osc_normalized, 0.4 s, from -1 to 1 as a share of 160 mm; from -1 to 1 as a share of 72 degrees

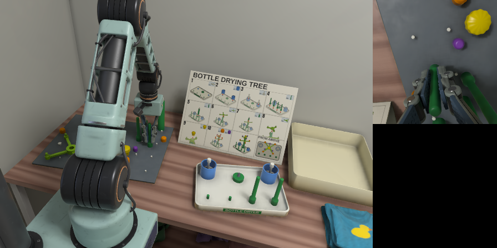R 515 82 53, 0 0 -100, -17 99 0, 12. Base. Camera -325 -262 747, 80 19 -57, 27 -96 5

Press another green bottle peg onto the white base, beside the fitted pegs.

[-0.009, -0.011, 0.094, 0.000, 0.000, 0.000, 1.00, 0.000, 0.000, 0.000]
